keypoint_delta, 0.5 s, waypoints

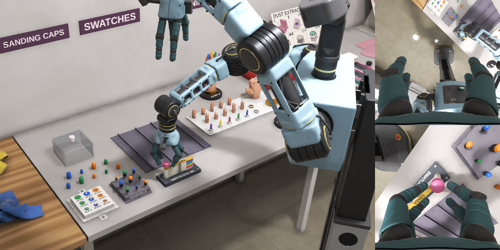R -42 1089 1434, 0 100 0, -99 0 15, 34, tips 18 -25 131, 19 25 131, -19 25 131, -19 -25 131. L -23 545 1212, 0 100 0, 25 0 97, 112, tips 19 66 131, 19 -66 131, -19 -66 131, -19 66 131. Base. Camera 1168, 2 55 84, 100 -3 0

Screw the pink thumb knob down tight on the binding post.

R500500500485500504513500497t500510500i500495500m500496500r500505500 L501500501499500500499500500 B499500500
